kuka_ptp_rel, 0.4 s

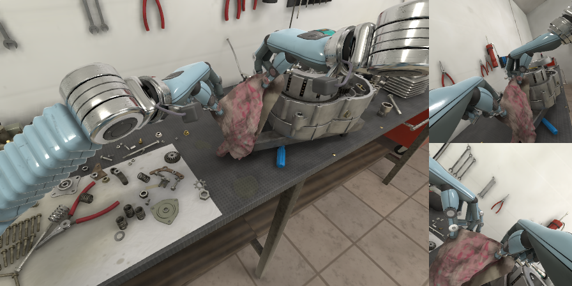R joints 39 117 -30 133 51 -28 67, 508 -267 1147, 30 2 -95, 93 21 30, 0, tips 17 83 125, 18 95 128, 6 70 80, -10 65 58, -22 62 51. L joints 63 29 -39 121 36 -67 59, 491 -159 1113, 1 -47 -88, -80 53 -29, 0, tips 17 -81 126, 18 -96 128, 6 -64 78, -7 -154 123, -21 -61 53. Torso joints 391. Head -19 41. Camera 126 -27 1356, 71 -24 -66, -32 -95 0

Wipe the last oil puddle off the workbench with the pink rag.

R: PTP_REL {A1 15.22, A2 -28.14, A3 0.40, A4 -10.03, A5 -4.74, A6 -28.62, A7 -13.97}
L: PTP_REL {A1 6.30, A2 -0.17, A3 3.16, A4 -11.03, A5 -1.34, A6 2.27, A7 -2.41}
